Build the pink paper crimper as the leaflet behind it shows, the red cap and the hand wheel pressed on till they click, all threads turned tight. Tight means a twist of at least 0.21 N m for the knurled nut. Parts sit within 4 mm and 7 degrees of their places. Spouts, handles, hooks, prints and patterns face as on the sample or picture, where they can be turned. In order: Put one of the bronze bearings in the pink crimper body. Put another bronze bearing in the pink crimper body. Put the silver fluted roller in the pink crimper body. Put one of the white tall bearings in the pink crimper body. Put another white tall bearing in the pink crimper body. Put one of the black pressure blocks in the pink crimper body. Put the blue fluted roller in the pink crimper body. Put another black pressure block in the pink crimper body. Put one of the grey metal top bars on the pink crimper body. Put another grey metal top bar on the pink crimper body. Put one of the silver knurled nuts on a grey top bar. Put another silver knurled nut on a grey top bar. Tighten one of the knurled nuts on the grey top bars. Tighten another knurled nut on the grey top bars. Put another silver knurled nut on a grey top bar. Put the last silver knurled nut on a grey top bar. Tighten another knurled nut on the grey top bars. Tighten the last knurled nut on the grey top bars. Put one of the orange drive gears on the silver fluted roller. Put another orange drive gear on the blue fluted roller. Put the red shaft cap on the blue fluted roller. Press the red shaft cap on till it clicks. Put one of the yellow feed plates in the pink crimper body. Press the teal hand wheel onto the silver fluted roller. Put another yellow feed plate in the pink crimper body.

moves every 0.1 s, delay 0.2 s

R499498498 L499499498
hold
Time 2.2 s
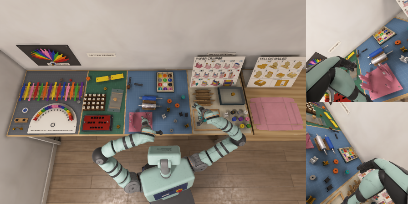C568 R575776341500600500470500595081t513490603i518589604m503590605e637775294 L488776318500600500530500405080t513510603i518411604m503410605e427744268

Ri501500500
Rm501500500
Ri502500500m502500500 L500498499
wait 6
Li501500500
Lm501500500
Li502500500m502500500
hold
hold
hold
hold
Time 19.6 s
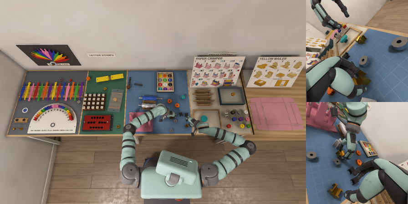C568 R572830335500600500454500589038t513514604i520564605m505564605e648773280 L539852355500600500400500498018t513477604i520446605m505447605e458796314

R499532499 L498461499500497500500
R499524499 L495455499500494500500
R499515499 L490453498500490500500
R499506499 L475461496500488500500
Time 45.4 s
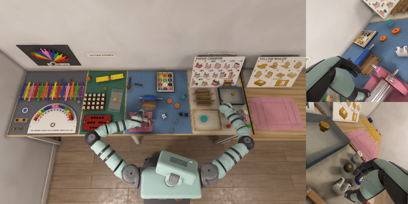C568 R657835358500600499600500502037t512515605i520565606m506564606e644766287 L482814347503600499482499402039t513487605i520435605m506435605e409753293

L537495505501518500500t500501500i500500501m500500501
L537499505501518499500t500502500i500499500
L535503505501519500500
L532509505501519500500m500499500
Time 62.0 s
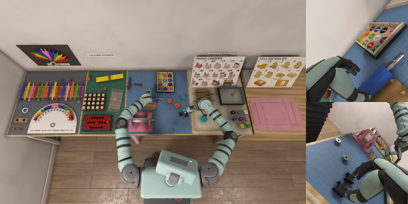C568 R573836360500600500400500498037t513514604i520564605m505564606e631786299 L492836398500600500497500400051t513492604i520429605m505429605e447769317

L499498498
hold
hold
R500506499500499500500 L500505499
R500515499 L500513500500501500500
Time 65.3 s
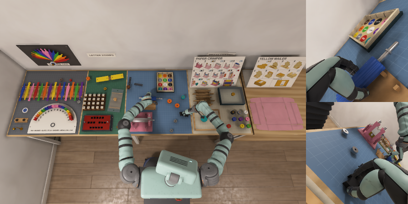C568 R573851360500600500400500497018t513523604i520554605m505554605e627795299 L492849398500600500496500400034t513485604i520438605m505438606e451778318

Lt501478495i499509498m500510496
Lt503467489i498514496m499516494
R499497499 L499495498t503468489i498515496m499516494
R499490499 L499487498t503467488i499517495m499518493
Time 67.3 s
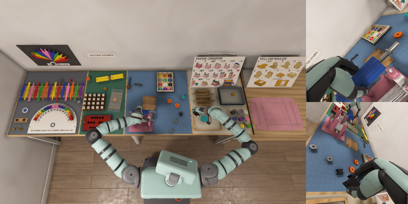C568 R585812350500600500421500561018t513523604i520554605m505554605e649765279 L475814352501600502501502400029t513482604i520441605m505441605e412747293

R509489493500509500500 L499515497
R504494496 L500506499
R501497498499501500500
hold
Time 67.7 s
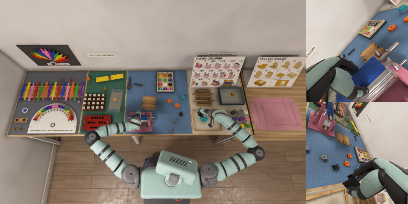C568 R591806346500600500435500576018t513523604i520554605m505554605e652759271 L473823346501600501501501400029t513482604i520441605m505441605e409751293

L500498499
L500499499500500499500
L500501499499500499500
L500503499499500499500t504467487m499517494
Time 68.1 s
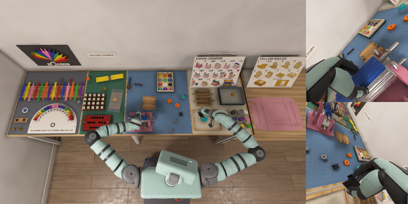C568 R592805346500600499436500577018t513523604i520554605m505554605e652758271 L473823346501600500501500400029t513482604i520441605m505441605e409751293

L500503499
L499503499
L499504498e503501503
L500504498
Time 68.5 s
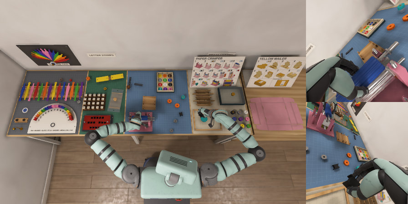C568 R591805346500600499436500577018t513523604i520554605m505554605e652758271 L474825346502600499501499400029t513482604i520441605m505441605e409752293

L500503499
L500503499
L500503499
L500503499
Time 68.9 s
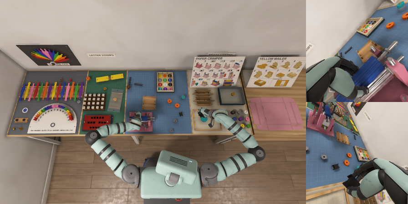C568 R592805346500600499436500577018t513523604i520554605m505554605e652759271 L474828346502600499501499400029t514482604i520441605m505441606e410753294

L500504499
L500504498
L500503498
L499502499
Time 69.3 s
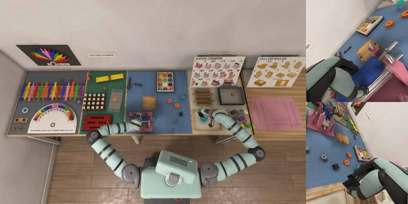C568 R591805346500600499436500577018t513523604i520554605m505554605e652759271 L474830346502600499501499400029t514482604i520441605m505441606e410755295

L499500499
Rt502515496m500492496
hold
hold
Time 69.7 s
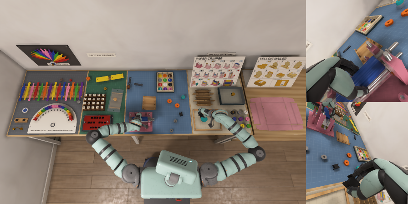C568 R592805346500600499436500577018t513523604i520554605m505554605e652759271 L474832346502600499501499400029t514482604i520441605m505441606e410756295

L500499499t501479494i499510497m500510496
Lt500496500i500502500m500502500
L500498499t500501500i500499500m500499500
Lt500501500i500499500m500499500
L499497499t500501500i500498500m500498500
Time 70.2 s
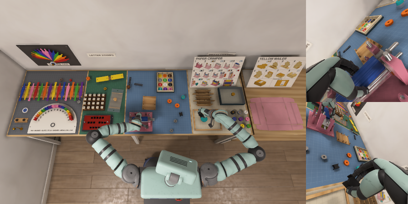C568 R592805346500600499436500577018t514523604i520554605m506553604e652759271 L474832346502600499501499400030t513483605i520440605m505440606e410756295

L499496498t500502500i500498500m500498500
L500490498t500507500i500492500m500493500
L500481499t500508499i500491500m500492499
L499471499t500505500
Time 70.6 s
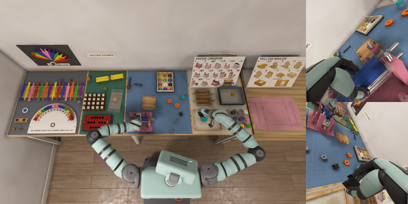C568 R592806346500600499436500577018t514523604i520554605m506553604e652759271 L473831346502600499501499400035t513486605i520438605m505438606e410756295

L502465500500501500500t499496500i500504500m500503500
L515468502500506500500t500488499m500506499
L530474505500512500500t500497500i500501500m500501500e516486512
L541483507500516500500t500498500i500501500m500501500
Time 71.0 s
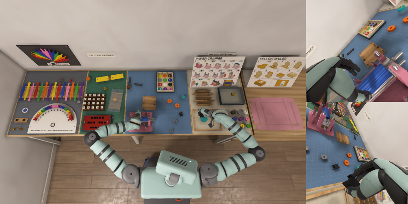C568 R591805346500600499436500577018t514523604i520554605m506553604e652759271 L473822345502600499501499400049t513492604i520429605m505430605e409750292

L546491508500518500500t500501500i500501500
L547498508501519500500
L547502508501519500500
L547506507501518499500
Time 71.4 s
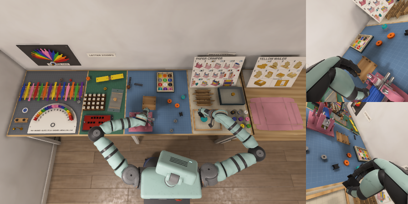C568 R592806346500600499436500577018t514523604i520554605m506553604e652758271 L491813349502600498478499403038t513486604i520434605m505435605e418746299

L547509507501518499500
L546511507501519499500
L547510508501519499500
L547510508501519500500
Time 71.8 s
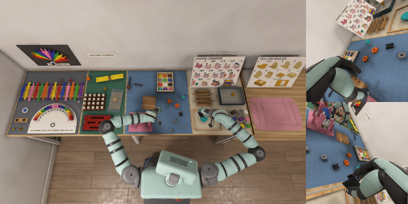C568 R592805346500600499436500577018t514523604i520554605m506553604e652758271 L509815352501600499454499411038t513486604i520435605m505435605e432750310

L546510508501519500500e539515514
L546510508501518499500
L546510508501518499500
L546511508501519499500
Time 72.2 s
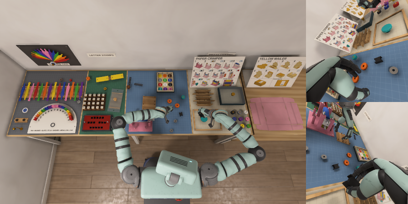C568 R592806346500600499436500577018t514523604i520554605m506553604e652758271 L533820356500600499428499431038t513486604i520435605m505435605e448757317

L545512508501519499500
L535517506501517499500
L524523503501516499500
L511523501501513499500
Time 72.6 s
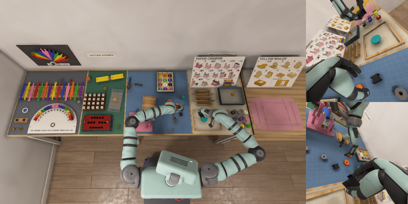C568 R592806346500600499436500577018t514523604i520554605m506553604e652758271 L554826360500600499411499454038t513486604i520435605m505435605e468767320

L502518499501508500500
L498509499501504500500
hold
L499499499
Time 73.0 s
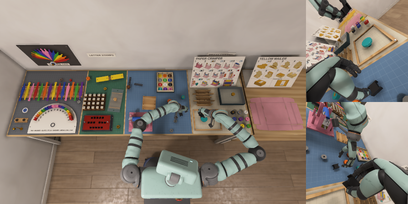C568 R592806346500600499436500577018t514523604i520554605m506553604e652758271 L561835361500600499404500472038t513486604i520435605m505435605e477779318

hold
L499499499
L499505499
L499514500
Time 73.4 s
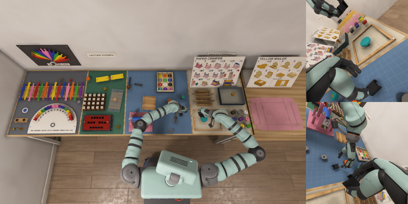C568 R592805346500600499436500577018t514523604i520554605m506553604e652758271 L561836361500600500404500473038t513486604i520435605m505435605e477780318

L499523501500501500500
L499528501
L499524499
L498516498
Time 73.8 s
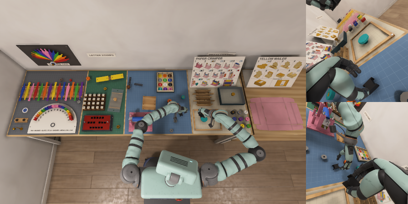C568 R592805346500600499436500577018t514523604i520554605m506553604e652758271 L561843362500600500403500474038t513486604i520435605m505435605e480784316

L498507498
L499500499
hold
L499498498
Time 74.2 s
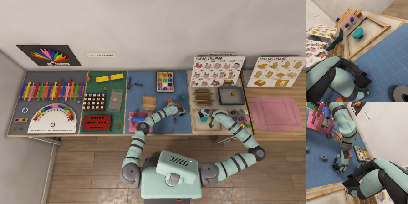C568 R592806346500600499436500577018t514523604i520554605m506553604e652758271 L561851362500600500403500474038t513486604i520435605m505435605e482790314

Lt500498500i500503500m500503500
Lt500496500i500505500m500505500
L499499499i500505500m500505500
Lt500496500i500506500m500505500
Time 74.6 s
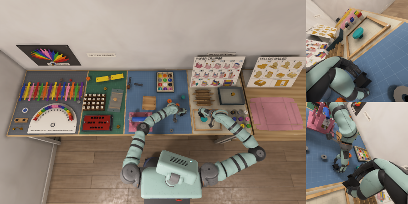C568 R592806346500600499436500577018t514523604i520554605m506553604e652758271 L561851362500600500403500474035t513485604i520437605m505437605e482790314

Lt500497500i500506500m500505500
Lt499497500i500506500m500505500
Lt499497500i500506500m500505500
Lt500496500i500506500m500505500
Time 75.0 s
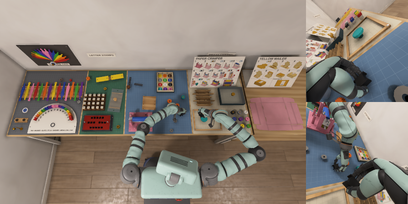C568 R592806346500600499436500577018t514523604i520554605m506553604e652758271 L561851362500600500403500474024t513481604i520444606m505443605e482790314

Lt501500500i500502500m500501500
Lt501494499i499503499m500502499
Lt501487497i498505498m500504498
L498497498t501482495i498508497m500506497
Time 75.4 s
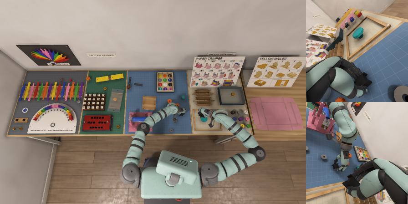C568 R592805346500600499436500577018t514523604i520554605m506553604e652758271 L561851362500600500403500474021t513481605i521447606m505446606e482790314

L499490498t501484495
L499481498t501483495i499510497m499508497
L498470498e494481506
R497498499 L498460498500501500500e493475507
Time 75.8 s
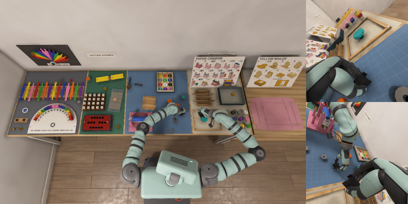C568 R592806346500600499436500577018t514523604i520554605m506553604e652758271 L561849362500600500403500474018t512478604i520447606m506447605e482789315

R491499498501498500500 L494453498500502500500e489474507
R484500498501496500500 L486453497500503500500e482475506
R472500499500493500500 L470463494500503500500
R460502499499490500500t501516495i499494498 L455475491500503500500
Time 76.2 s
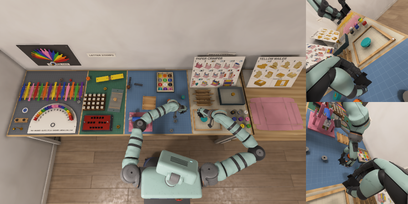C568 R589806346500600500434500575018t514523604i520554605m506553604e652759271 L559832362500600500403500476018t512478604i520448606m505447605e477779318

R452503498500489500500 L447483491499503499500
R449502498500488500500 L446484491499503500500
R449503498500487500500 L447484490499503500500
R449503497500487501500 L447484489499504500500e454492488
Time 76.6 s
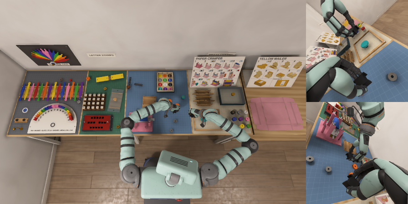C568 R572807346500600499424500564018t514523604i521554605m506553604e647763282 L540821359501600501402501480018t512478604i520448606m505447605e457772319

R449503497500487501500 L447485489499504501500
R449502498500487500500 L446487490499503501500
R449503498500487500500 L446490491499503500500
R449503498500487501500 L445494490499503500500
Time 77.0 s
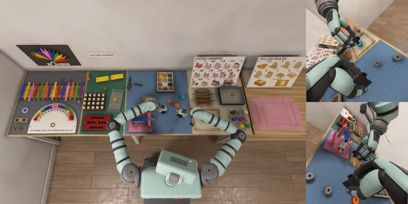C568 R549809345500600499412501548018t514523604i521554605m506554604e635769297 L517815355500600501401500485018t512478604i520448606m505447605e436768314

R449503498501488501500 L445497490499503501500
R450503497501488501500 L445500490499504501500
R450502497500487501500 L446502490499504500500e471499473
R450502498500487501500 L446502490499503500500e474497473
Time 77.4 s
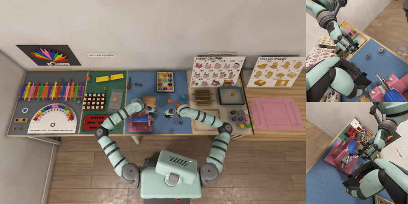C568 R526812345500600499404501529018t514523604i521554605m506554604e618773310 L493813351500600500401500490018t512478604i520448606m505447605e418767303

R451503498501487500500 L446502490499503500500
R452504498501488501500 L447503490500503501500
R458506499500490501500 L452505491500503501500
R468509499500491501500 L461508493
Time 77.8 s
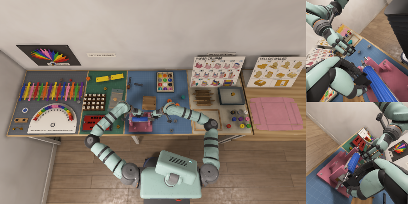C568 R503813345500600498400501509018t514523604i521554605m506554604e596776317 L469814347501600500400501495018t512478604i520448606m505447605e405766291

R483512499 L478512496499501501500
R497512499 L494514498
R502507499 L501508499
hold
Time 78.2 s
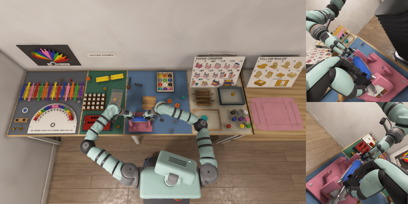C568 R491819344500600498400500499018t514523604i521554605m506554604e581779318 L455819345500600499400500497018t512478604i520448606m505447605e400767283

R501499499
hold
hold
R502498499
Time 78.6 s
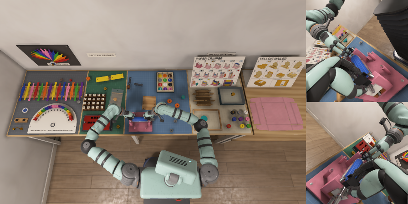C568 R491820345500600498400500499018t514523604i521554605m506554604e581781318 L455821345500600499400500497018t512478604i520448606m505447605e400768283

L503498499
L504498500
Lt503483495
hold
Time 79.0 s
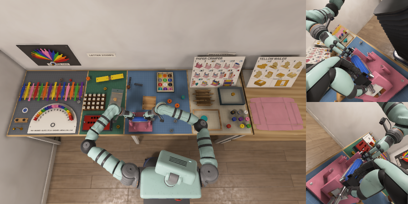C568 R491820345500600498400500499018t514523604i521554605m506554604e581781318 L455821345500600499400500497018t512478604i520448606m505447605e400768283

hold
R501499499501499500500 L501499499
R502500501501498499500 L500501500500501499500
R503502502501498499500 L500502500
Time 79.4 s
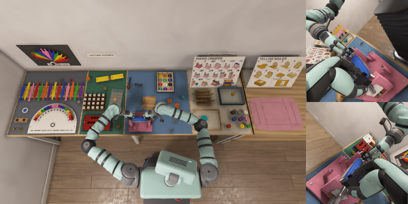C568 R491820345500600498400500499018t514523604i521554605m506554604e581781318 L455821345500600499400500497018t513478604i520448606m505447605e400768283

R502503501 L501503500
R501504499 L501503499
R501504498 L501503499
R502503498 L501503499
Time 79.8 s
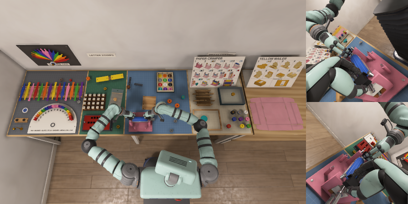C568 R492822346501600499400501497018t514523604i521554605m506554604e581781318 L455823346501600499400501498018t513478604i520448606m505447605e400769284

R501503499 L501503498
R501503499 L501502498
hold
R501497499 L501498499
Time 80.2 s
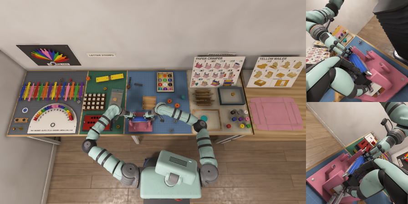C568 R492824346501600499400501497018t514523604i521554605m506554604e581783317 L455824346501600499400501498018t513478604i520448606m505447605e400770284

hold
Lt501483496
hold
hold
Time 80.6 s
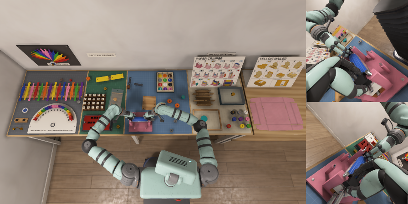C568 R492824346501600499400501497018t514523604i521554605m506554604e581783317 L455824346501600499400501498018t513478604i520448606m505447605e400770284

hold
Rt500508498i500497499m499496498 L500499499t501491498i499505499m500503499
R501499499t500499500i500499500m500499500 Lt500500499i500500501m500501500
Ri500501500m500501500 L501499499t500501500i500499500m500499500
R501498499t500499500i500502500m500502500 L501499499t500501500i500498500m500498500
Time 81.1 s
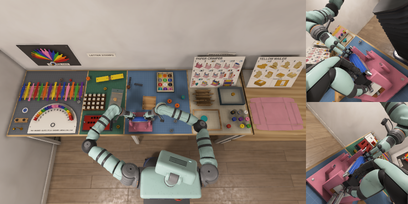C568 R492824346501600499400501497019t514523604i521554605m506554604e581783317 L455824346501600499400501498018t512479605i520448606m505447605e400770284

R501496499t500499500i500503500m500502500 L501497499t500501500i500497499m500497500
R501493499t500498500i500503500m500503500 L501494499t500502500i500496500m500497500
R501488499t500496500i500503500m500503500 L501487499t500504500i500492500m500495500
R502483498t500498500i500503500m500504500 L501481499500499500500t500502500i500494500m500495500
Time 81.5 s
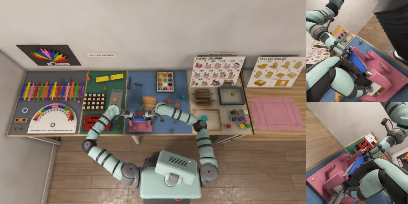C568 R492824346501600499400501497023t513521604i521557605m506556605e581783318 L455824346501600499400501498023t512481605i520446606m505445605e400770284

R509480498500502500500i499502500 L498479499500496500500t501500500
R518479499500505500500 L495480499500492500500t500499500
R533484499500509500500 L492487499500487500500t500499500
R547491499500512500500 L490494499500483500500
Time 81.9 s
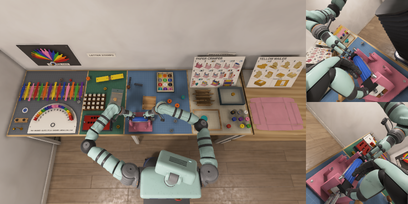C568 R493817346501600499400501498030t513518604i521560605m506560605e582779318 L455817346501600499400501495031t512483605i520439606m505439605e400767283

R553494499500513500500 L489497499500481500500
R554494500500513500500 L489497500500481500500
R554494500500514500500 L488497500500481501500
R554495500499514500500 L488498499500481501500
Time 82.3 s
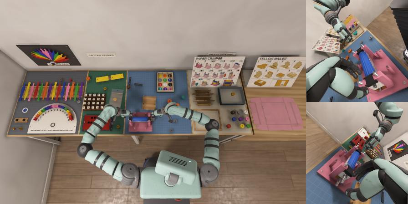C568 R511813345500600500401500515030t513518604i520560605m506561605e602776316 L450814346501600499404501471031t513483605i520439606m505439605e396763276

R554494499499513500500 L488497499501481500500
R554494499500514500500 L488497499501481500500
R553494500500514500500 L489497499500481500500
R554495500499514499500 L489497499500481500500
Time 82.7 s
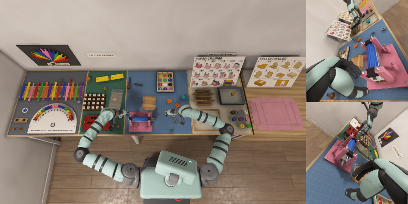C568 R535811346500600500406500535030t513518604i520560605m506561605e623773307 L444814346501600499417500444031t513483605i520439606m505439605e394759269

R553495500499514499500 L488497500500482501500
R552494500500513500500 L488497500500482501500
R553494500500513500500 L488497500500481500500
R552494499500514500500 L488497499500481500500
